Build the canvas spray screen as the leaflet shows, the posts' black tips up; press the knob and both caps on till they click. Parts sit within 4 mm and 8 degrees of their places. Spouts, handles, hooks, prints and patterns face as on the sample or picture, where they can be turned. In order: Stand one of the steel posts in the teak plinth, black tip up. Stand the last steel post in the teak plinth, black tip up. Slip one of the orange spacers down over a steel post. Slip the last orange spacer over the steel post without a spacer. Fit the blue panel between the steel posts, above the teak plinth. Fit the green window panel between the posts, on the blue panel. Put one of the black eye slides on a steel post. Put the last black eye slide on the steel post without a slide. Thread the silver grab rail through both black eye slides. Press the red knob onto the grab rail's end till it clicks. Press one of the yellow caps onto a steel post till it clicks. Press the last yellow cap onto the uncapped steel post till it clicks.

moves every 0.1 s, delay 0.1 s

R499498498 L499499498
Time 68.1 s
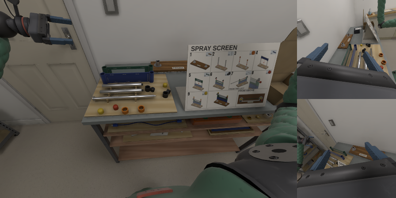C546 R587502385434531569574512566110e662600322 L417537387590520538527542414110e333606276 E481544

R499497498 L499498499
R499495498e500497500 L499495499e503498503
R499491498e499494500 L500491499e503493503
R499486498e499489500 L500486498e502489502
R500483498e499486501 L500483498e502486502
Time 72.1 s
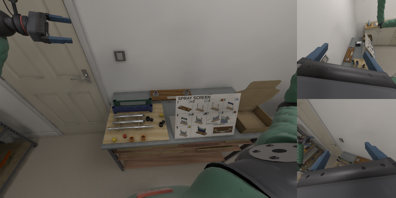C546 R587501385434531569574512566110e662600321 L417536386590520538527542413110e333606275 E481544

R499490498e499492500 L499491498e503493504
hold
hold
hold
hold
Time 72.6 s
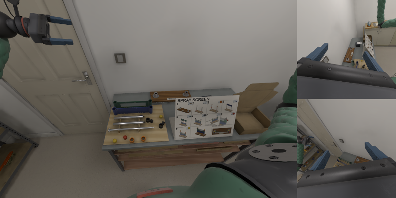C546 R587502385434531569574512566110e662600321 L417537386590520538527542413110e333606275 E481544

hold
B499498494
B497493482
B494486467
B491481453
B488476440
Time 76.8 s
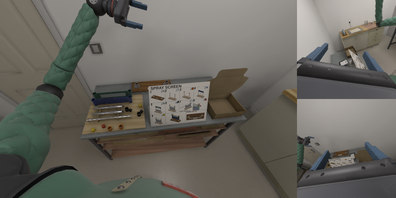C549 R648500330472531591596512525110e687599239 L496538406597522490481544412101e371606345 E508548

L480535485508517507460
L479536485508517507475
L478538485509518507500
L478535486509518507500
L478536486509518508500
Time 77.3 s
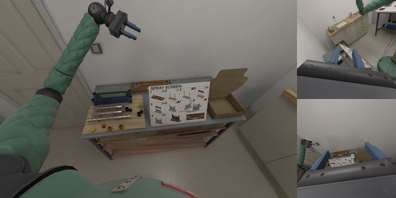C549 R649500329472531591596512525110e687599238 L487555400588535468453551428036e370610342 E508548

L478537487509518508500
L477537487509518508500
L477536487508518507500
L477536487508518507500e495496499
L477537488509517508500e486485498
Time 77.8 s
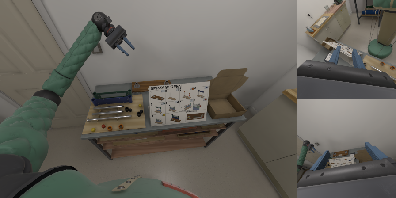C549 R649500330472531591596512525110e687599239 L476575394569552449428553455036e367611339 E508548

L476536488509517508500e480474498
L476536488509517508500e479469498
L476536488509518507500e481469499
L476536489509518507500e483470499
L476536489509517507500e487472500
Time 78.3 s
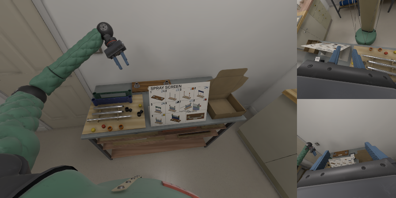C549 R649500329472531591596512525110e687599239 L465594388544567441412547488036e356599336 E508548

L476536489509517508500e488471500
L477535489509517507500e490474500
L477535490509518507500e492474501
L476536490509518507500e493474501
L477535491509517507500e496477502
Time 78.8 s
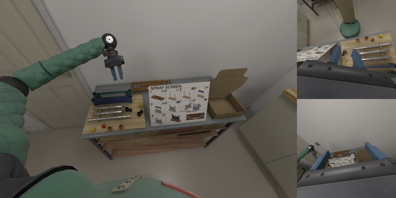C549 R649500330472531591596512525110e687599239 L454613383516580443409535523036e348584334 E508548

L476535491509517507500e497483501
L477535492509517507500e498492500
L477536492509517507500
L477535492509517507500
L477535492509518508500
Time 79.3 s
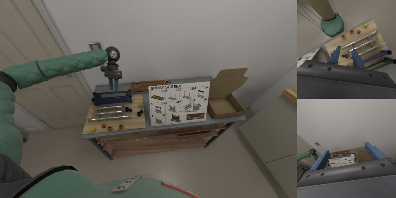C549 R649500330472531591596512525110e687599239 L443632379490589455417518553036e343577332 E508548

L478535492509518508500
L478535493509518507500
L478535493509517507500
L478535493509517507500e497504495
L478535494509517507500
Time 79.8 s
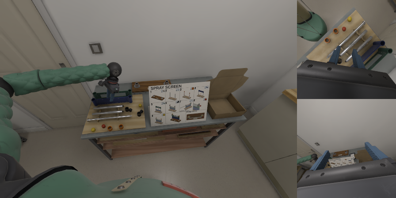C549 R649500330472531591596512525110e687599239 L431652376466591478439496579036e340581327 E508548

L478534495509518507500
L479534495508518507500
L479535497509518507500
L481535498509517507500
L482535501509517507500
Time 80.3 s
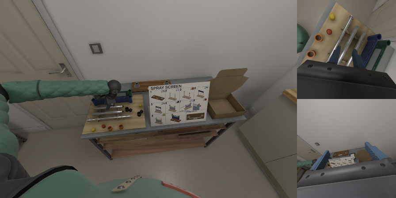C549 R649500330472531591596512525110e687599239 L420670374451587505468477592036e336584322 E508548

L483533503508516507500
L487526504506512505500e502506500
L492518504503506502500
L496509503502502500500
L498503500501501500500
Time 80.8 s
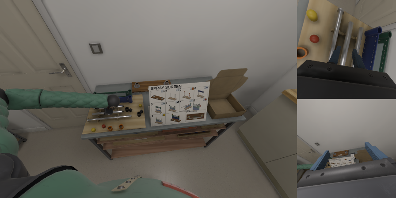C549 R649500330472531591596512525110e687599239 L414684376447582523489466594036e336587321 E508548

L499499499
hold
hold
hold
L499498499
hold
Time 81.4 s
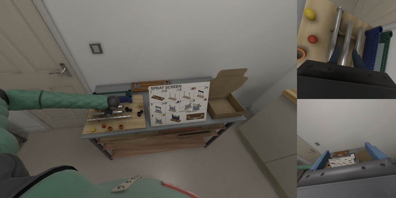C549 R649500330472531591596512525110e687599239 L414685376447581524490466593036e336587321 E508548

hold
hold
L497506501
L494513504
L492521506
L491523508
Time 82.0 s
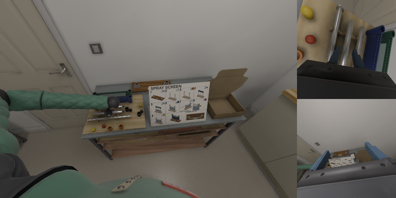C549 R649500330472531591596512525110e687599239 L413688377447581524490466593036e336588321 E508548

L492522507
L493517505
L496509502
hold
hold
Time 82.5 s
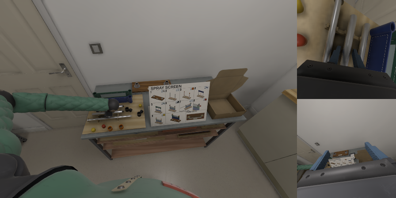C549 R649500330472531591596512525110e687599239 L410697380447581524490466593036e338592321 E508548

L499499499500500500464
hold
hold
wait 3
L499494499
L500486500500500499500
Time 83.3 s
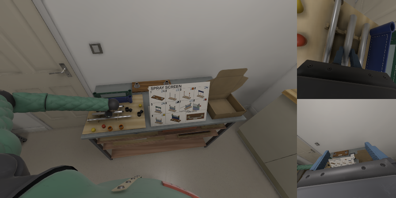C549 R649500330472531591596512525110e687599239 L410697380447581524490466593022e338592321 E508548

L503473502501500496500e496487500
L509463505501499493500
L520460513502499489500
L531462521503499486500
L538467526503499485500
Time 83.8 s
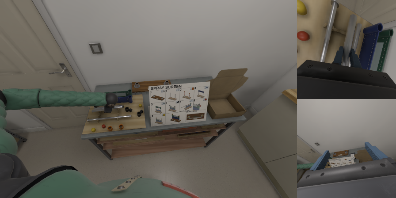C549 R649500330472531591596512525110e687599239 L415684383454585525486466593022e335585320 E508548

L542469529503499484500
L543473529504498484500e513498517
L543474530504498483500e514497518
L544474530504499483500
L543476531503499484500
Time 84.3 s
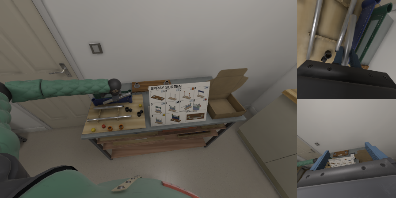C549 R649500330472531591596512525110e687599239 L436669397479593529474466590022e339583326 E508548

L545478531504499484500
L544480533504498483500
L544483533504499483500
L546485535504499483500e526509522
L547487534504499484500e527510522
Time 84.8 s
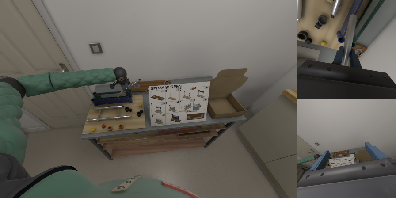C549 R649500330472531591596512525110e687599239 L459659414505594534462470588022e347586334 E508548

L547487534504499484500e528512521
L547488534504499483500e530515520
L546490534504498483500e531516519
L545492535504498484500
L544493536504499484500
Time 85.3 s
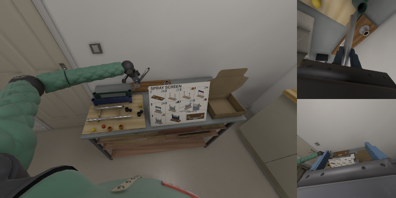C549 R649500329472531591596512525110e687599238 L484653432530587539453478585022e360591343 E508548

L544495536504499484500
L545496537504498483500
L545496537504498483500
L545497537504498483500e544520517
L543498537504499484500
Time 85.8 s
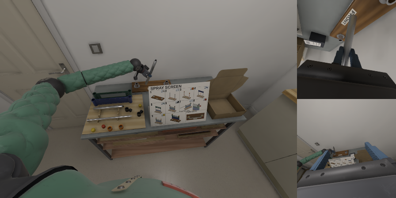C549 R648500329472531591596512525110e687599238 L507651451552573545446488583022e377601350 E508548

L543500536504499484500
L541506534504498484500
L539512530504498485500
L527515520503499490500
L515512511
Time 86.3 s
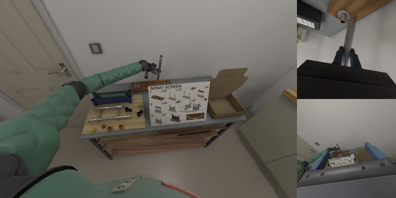C549 R648500329472531591596512525110e687598238 L530654470569552550442500581022e401612356 E508548

L504507504501499499500
hold
hold
hold
hold
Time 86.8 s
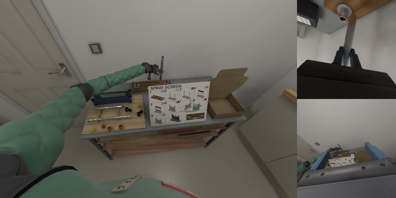C549 R648500329472531591596512525110e687598238 L533657472570550551441500581022e403613356 E508548

hold
L507499499
L516500500
L528502500e535501509
L534503501e541500509
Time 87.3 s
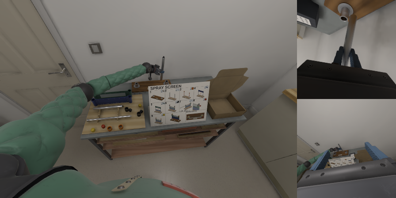C549 R648500329472531591596512525110e687598238 L536657473570550551441500581022e407614357 E508548

L531504500500500500500
L522504499
L510504499
L501504499
L498505498
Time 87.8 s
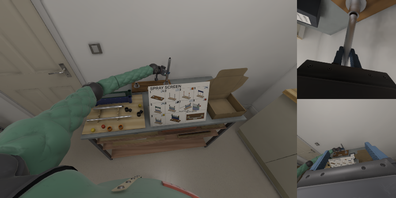C549 R648501329472531591596512525110e686599238 L549661474570550551441500581022e418615359 E508548

L498504497
L499502498
hold
hold
hold
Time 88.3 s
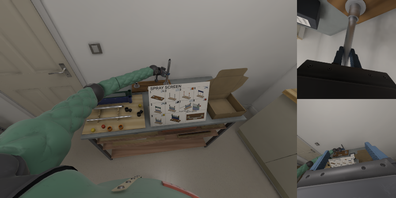C549 R648500329472531591596512525110e686599238 L549664474570550551441500581022e419616358 E508548

L499505498
L499513498501500500500
L499518497
L498515498501500500524
L498509498
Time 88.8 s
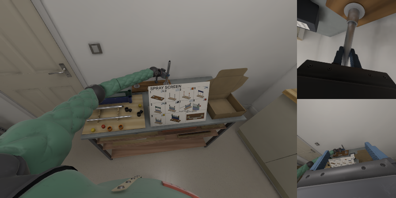C549 R648500329472531591596512525110e686599238 L549669474570550551441499581022e421618358 E508548

hold
hold
hold
hold
hold
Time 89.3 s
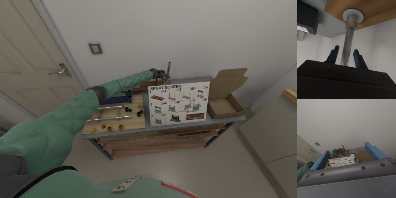C549 R648500329472531591596512525110e686599238 L549671474570550551441499581046e422620357 E508548

hold
hold
hold
hold
L495494495
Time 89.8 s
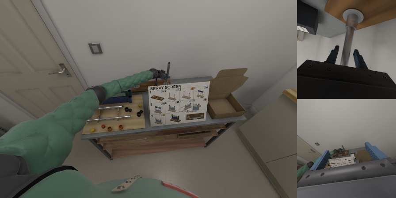C549 R648501329472531591596512525110e686599238 L549672474570550551441499581046e422620357 E508548

L490491491
L481486486
L474482481500500502500e472494498
L464481474499501507500
L456484468497502513491
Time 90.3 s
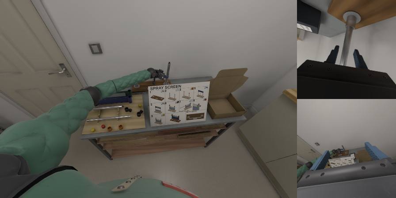C549 R648500329472531591596512525110e686598238 L542667469569551551441498581046e411619355 E508548

L450491465496502517500
L449496464496502518500
L449501463496502518500e464479495
L448501464496502518500e466477495
L449503464495501518500
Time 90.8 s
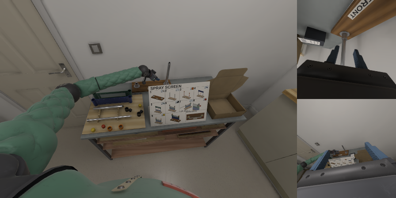C549 R648500329472531591596512525110e687599238 L519663452554570547445487583037e387609352 E508548

L447504462495501519500
L448504462496502518500
L446505463496502519500
L445505463495502519500e475481491
L445504464495502519500e476480491
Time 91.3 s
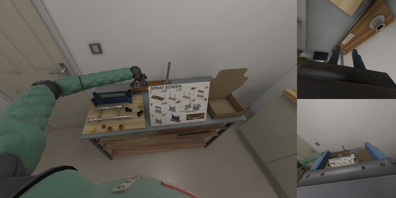C549 R648500329472531591596512525110e687599238 L493665435530586541453476585037e369600346 E508548

L444503465496502518500e477482490
L445504464496502518500e479485489
L446503464495501519500
L446505463495501519500
L445507464495502519500
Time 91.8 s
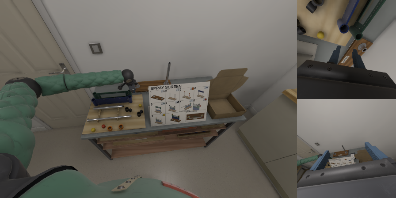C549 R649500330472531591596512525110e687599239 L466667417503594535464468588037e355590339 E508548

L444508465496502518500
L444508466496501519500e483491487
L445510467496501519500e485492488
L445511469496501518500e487494488
L444515470495502518500e488498487
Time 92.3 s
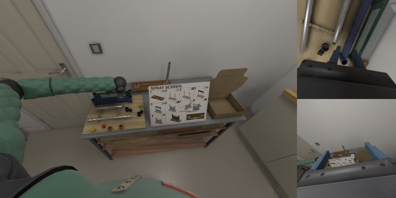C549 R649500330472531591596512525110e687599239 L439671401474592529477464591037e344585331 E508548

L447519475495501518500e492500491
L452523481496501517500
L466523490498501512500
L481518497499501507500
L492509501
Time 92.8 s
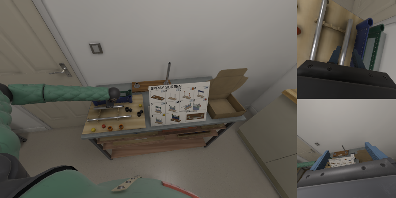C549 R649500330472531591596512525110e687599239 L415681390450583525489466593037e339585325 E508548

L497503500
hold
hold
L497506501
L495514504
